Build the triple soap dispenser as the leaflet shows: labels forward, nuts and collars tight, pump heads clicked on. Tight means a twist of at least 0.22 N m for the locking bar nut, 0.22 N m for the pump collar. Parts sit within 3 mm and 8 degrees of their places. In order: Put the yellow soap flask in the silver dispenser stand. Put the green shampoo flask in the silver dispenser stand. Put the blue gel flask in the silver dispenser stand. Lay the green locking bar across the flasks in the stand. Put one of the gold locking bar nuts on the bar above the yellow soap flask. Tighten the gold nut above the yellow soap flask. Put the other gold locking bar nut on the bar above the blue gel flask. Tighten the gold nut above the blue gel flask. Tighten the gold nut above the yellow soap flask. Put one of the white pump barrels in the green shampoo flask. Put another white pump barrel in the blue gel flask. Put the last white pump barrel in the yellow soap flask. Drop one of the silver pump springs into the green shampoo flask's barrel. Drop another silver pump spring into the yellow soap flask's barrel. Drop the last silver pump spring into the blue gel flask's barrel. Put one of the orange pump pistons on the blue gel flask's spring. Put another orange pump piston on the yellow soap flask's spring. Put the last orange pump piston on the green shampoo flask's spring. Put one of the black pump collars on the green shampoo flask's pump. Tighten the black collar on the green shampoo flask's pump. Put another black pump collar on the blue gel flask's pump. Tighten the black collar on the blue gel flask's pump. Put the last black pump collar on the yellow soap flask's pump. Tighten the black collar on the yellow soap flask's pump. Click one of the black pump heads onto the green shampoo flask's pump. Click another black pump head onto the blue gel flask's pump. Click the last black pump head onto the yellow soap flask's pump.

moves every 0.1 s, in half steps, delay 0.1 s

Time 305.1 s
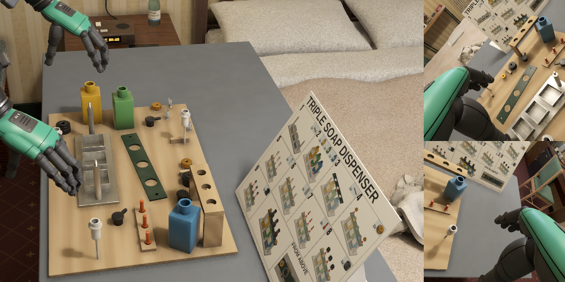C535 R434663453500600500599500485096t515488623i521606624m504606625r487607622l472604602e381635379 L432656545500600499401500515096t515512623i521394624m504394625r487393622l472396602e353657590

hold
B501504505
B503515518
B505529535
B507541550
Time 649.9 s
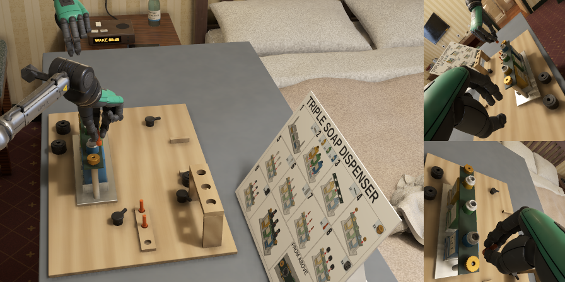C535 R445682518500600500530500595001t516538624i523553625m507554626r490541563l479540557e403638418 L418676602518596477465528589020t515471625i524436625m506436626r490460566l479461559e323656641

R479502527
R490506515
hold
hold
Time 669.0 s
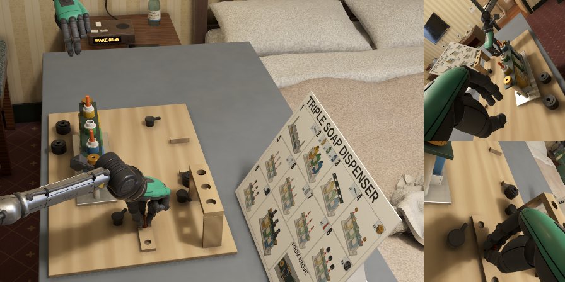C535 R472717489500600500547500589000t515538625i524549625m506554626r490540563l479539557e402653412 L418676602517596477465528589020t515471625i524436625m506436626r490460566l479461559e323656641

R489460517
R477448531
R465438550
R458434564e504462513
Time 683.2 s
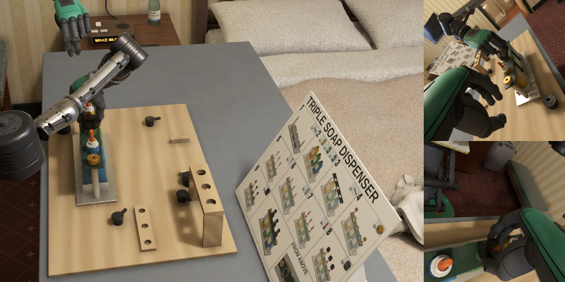C535 R438689541498600502415497552027t515525625i524567625m506568626r490542556l478542551e420653460 L418676602518596477465528589020t515471625i524436625m506436626r490460566l479461559e323657641

R498502499500598500500t501514496i499495499m500491497e486480405
R499502502500608500500t501516496m500490497
R499502502500608500500m500490497e471452425
R499502502502600501500e468432448
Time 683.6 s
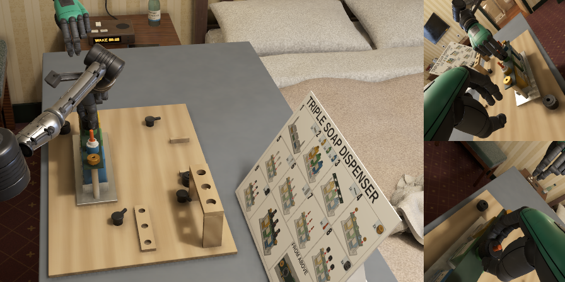C535 R438689541500600502466498594027t515526624i524566625m506568626r490542556l478542551e417649442 L418676602517596477465528589020t515471625i524436625m506436626r490460566l479461559e323657641

R500502500502592501500
R502502501500588500500e469420495
R502502501500588500500
R502502501500590500500
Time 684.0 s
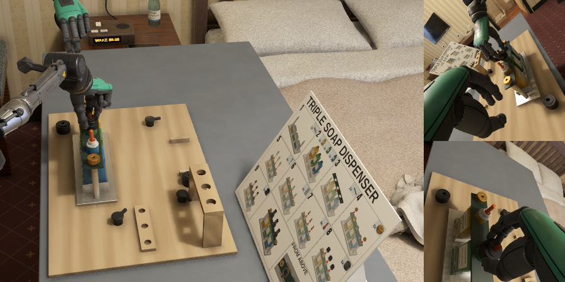C535 R437689542502600502533497594026t515526624i524566625m507568626r490542556l478542551e411634436 L418676602518596477465528589020t515471625i524436625m506436626r490460566l479461559e323656641

R502502501500596500500e478432556
R504502502497602501500
R504502502497606501500e485450596
R504502500498610499500
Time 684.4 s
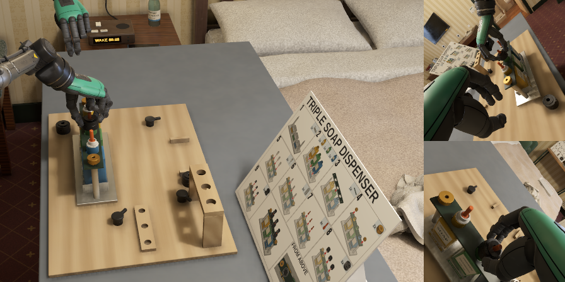C535 R438689542502600501586498552027t515526624i524566625m507568626r490542556l478542551e406620446 L418676602518596477465528589020t515471625i524436625m506436626r490460566l479461559e323656641

R503502499498612499500
R503502499499612502500
R504502497499610502500
R502502496497610501500
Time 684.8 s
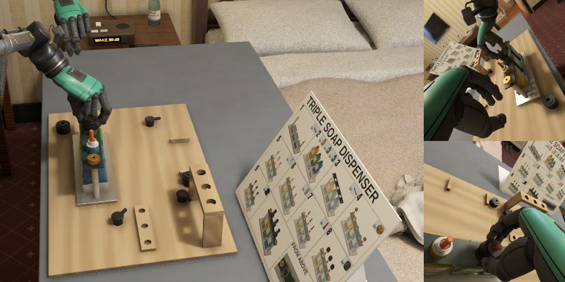C535 R438689542502600499597498475027t515525624i524566625m507568626r490542556l478542551e404615468 L418676602518596477465528589020t515471625i524436625m506436626r490460566l479461559e323656641

R501502498497610501500e513556579
R500502500499610502500t502517496e532590564
R500502496500610504500e519574559
R498504495500608504500e484528566
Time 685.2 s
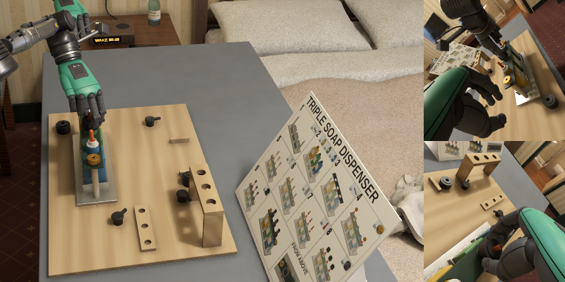C535 R439689542501600498549497413026t514525625i524565625m506568626r490542556l478542551e407627484 L418676602518596477465528589020t515471625i524436625m506436626r490460566l479461559e323657641

R497502496499592502500e467500564
R496502498499572502500e469500552
R498502499501542503500
hold
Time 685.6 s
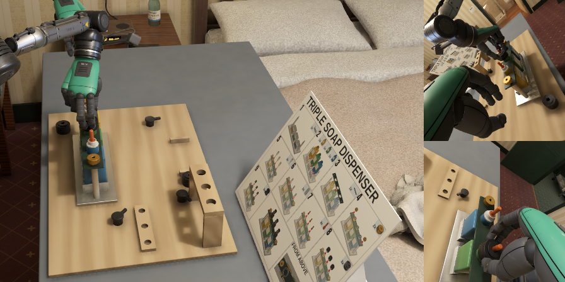C535 R439689541499600497485497401027t515525625i524565625m506567626r490542556l478542551e402629496 L418676602518596477465528589020t515471625i524436625m506436626r490460566l479461559e323656641

Rt503517496
hold
Rt503514497i500497499m499493498
Rt501505499i500499500m500497499
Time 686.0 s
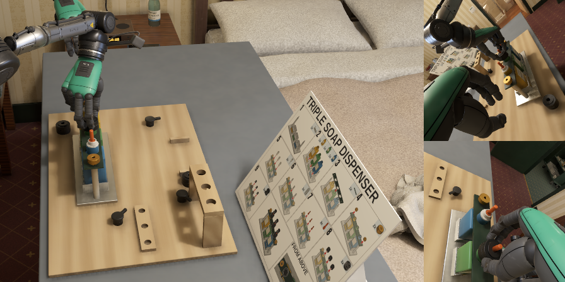C535 R439689541499600497478497403026t515525625i524565625m506567626r490542556l478542551e402630497 L418676602518596477465528589020t515471625i524436625m506436626r490460566l479461559e323656641

Rt499499500i500501500m500501500
Rt499499500
Rt499498500i500502500m500502500
Rt500498500i500503500m500502500
Rt500496500i500505500m500506500r500500501l500500501
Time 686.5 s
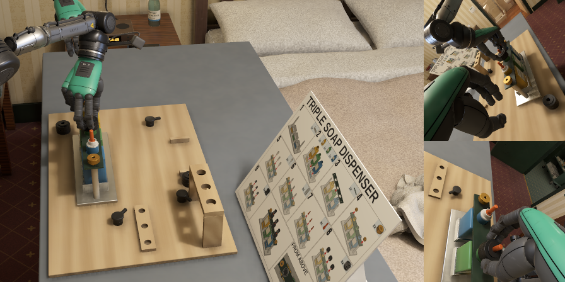C535 R439690541498600497478497402031t515522625i524567625m506569626r490542556l478542551e402630497 L418676602518596477465528589020t515471625i524436625m506436626r490460566l479461559e323657641

Ri500505500r500500503l500499503
Ri500504500m500503499r500499503l501497504
Rt500500499r500498506l501499504
R500498500500498500500r500499504
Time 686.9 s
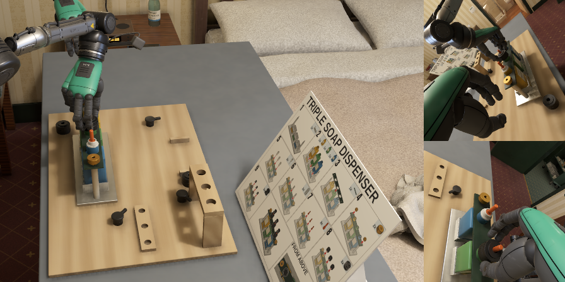C535 R439690541498600498478497402040t514519625i524573625m506574625r490542558l478540553e402630497 L418676602518596477465528589020t515471625i524436625m506436626r490460566l479461559e323657641

R500496500500480500500r500500504l500500502
R499494502503456499500r500500503l500500502e506482476
R497494501503430499500e521486455
R497496501503410499500r500500502l500500502e536498435
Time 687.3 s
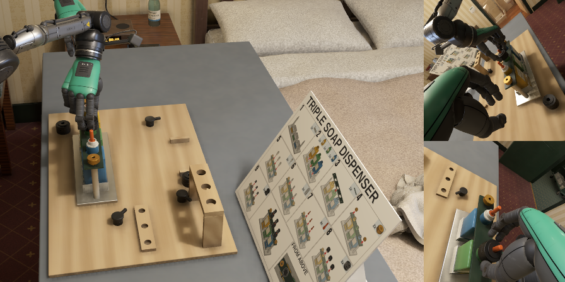C535 R439689541498600498493498400039t515519624i524573625m506574625r490541564l478540557e402628495 L418676602517596477465528589020t515471625i524436625m506436626r490460566l479461559e323656641

R498496504503400499500r500500502e538504427
R498496504503398499500e516478430
R497498501503398499500l501500501
R498498499503400499500
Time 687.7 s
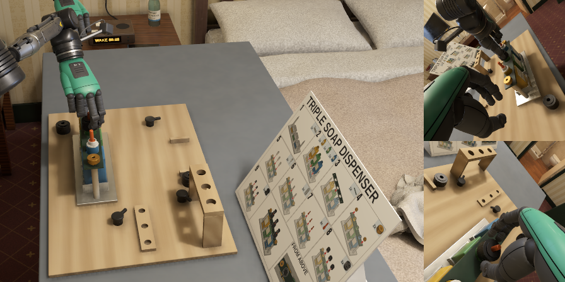C535 R438689542499600499560500420040t515519624i524573625m506574625r490541566l478540559e408626481 L418676602517596477465528589020t515471625i524436625m506436626r490460566l479461559e323656641

R498500499502400501500
R498500499502400501500
R498500499502398501500e509510404
R497500496502398501500
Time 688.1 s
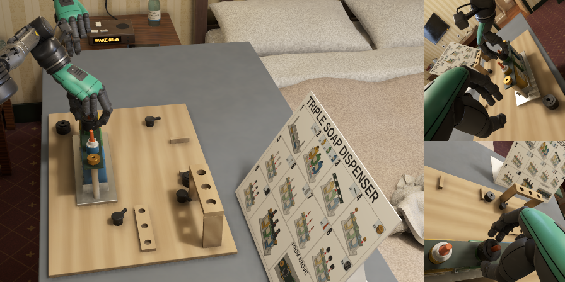C535 R438689542500600500598500482040t515519624i524573625m506574625r490541566l479539559e410624463 L418676602518596477465528589020t515471625i524436625m506436626r490460566l479461559e323656641

R497500496503400499500e504530405
R499502497503400499500
R501502498500400500500
R502500496502402501500e505550446
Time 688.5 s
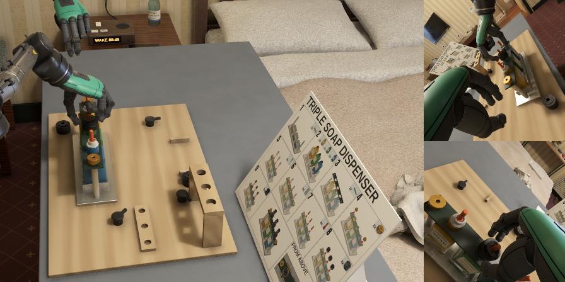C535 R437689542500600500584500554040t515519624i524573625m506574625r490541566l479539559e411630443 L418676602517596477465528589020t515471625i524436625m506436626r490460566l479461559e323657641

R502500496501404503500
R503500499502404501500e519574485
R503502499501402503500
R504504497501400503500
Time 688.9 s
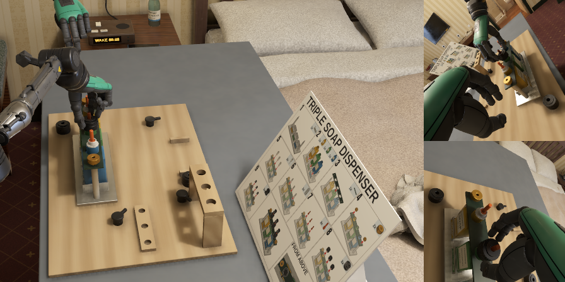C535 R437688541501600500528500596040t515519624i524573625m506574625r490541566l479539559e414642436 L418676602518596477465528589020t515471625i524436625m506436626r490460566l479461559e323657641

R501502498501398503500
R501502498501398503500
R500502500501398503500e518522588
R499502502499398502500
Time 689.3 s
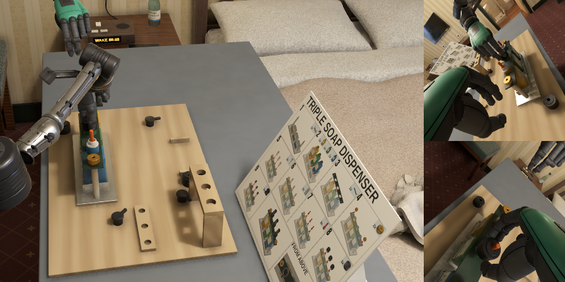C535 R438689541501600500457500590040t515519624i524573625m506574625r490541566l479539559e419654445 L418676602518596477465528589020t515471625i524436625m506436626r490460566l479461559e323657641

R499502502499410502500e505494595
R497508501499428502500
R500504500497456501500t500504500i500496500m500496500
R500500500497482501500
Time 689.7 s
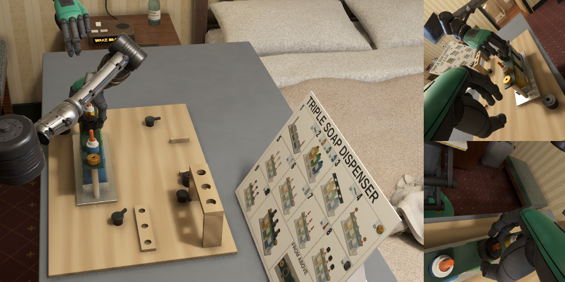C535 R438690541500600501411499546040t515519624i524573625m506574625r490541566l479539559e420655463 L418676602517596477465528589020t515471625i524436625m506436626r490460566l479461559e323657641

Rt500504500i500496500m500496500
Rt500503500i500496500m500496500
Rt500503500i500496500m500496500
Rt500500501i500496500m500501500
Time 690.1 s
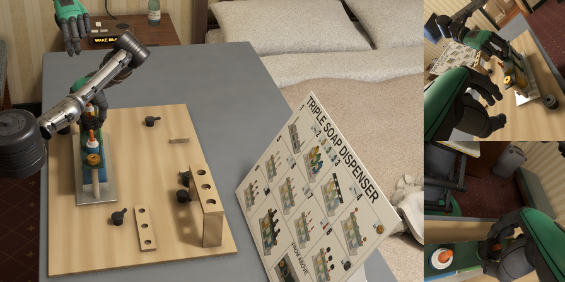C535 R438690541499600500408499539030t515523624i524568625m506569625r490541566l479539559e420655466 L418676602518596477465528589020t515471625i524436625m506436626r490460566l479461559e323657641

Rt501503500i499499500m500499500r500500499
Rt501509498i499497499m500496499r500500497l500500498
Rt501512497i499496498m500494498
Rt501509498m500495499r500500497l501500497
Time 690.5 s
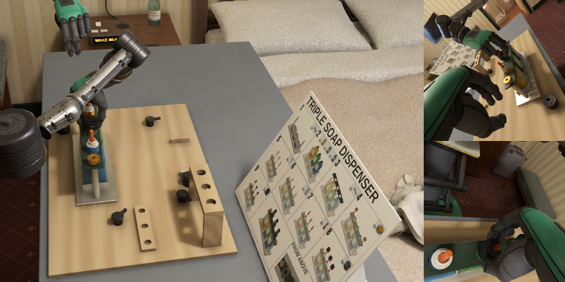C535 R438690541499600500408499539028t515525624i524568625m506569625r490541565l479540558e420655466 L418676602517596477465528589020t515471625i524436625m506436626r490460566l479461559e323657641

R498500499500516500500t501510498i499494499m500493498r500500497
R498500499500540500500l501500498e501498454
R499500497500568500500t501511498i499493499r500500497l500500498
R499500497500590500500t501513497m500493498l500500498
